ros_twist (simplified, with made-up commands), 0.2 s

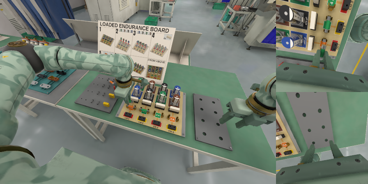R 418 -284 103, 0 0 -100, 0 -100 0, 49. L 423 162 70, 0 -4 -100, -100 4 0, 13. Base. Head 17 50. Camera 146 23 495, 62 19 -76, 29 -96 0

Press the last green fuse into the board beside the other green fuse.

right_twist: {linear: {x: 0.000, y: 0.000, z: 0.000}, angular: {x: 0.00, y: 0.00, z: 0.00}}
right_gripper: {position: 0.049}
left_twist: {linear: {x: -0.003, y: -0.244, z: -0.001}, angular: {x: -0.05, y: 0.04, z: 0.08}}
left_gripper: {position: 0.000}
cmd_vel: {linear: {x: 0.000, y: 0.000}, angular: {z: 0.00}}
head: {pan: 0.00, tilt: 0.00}
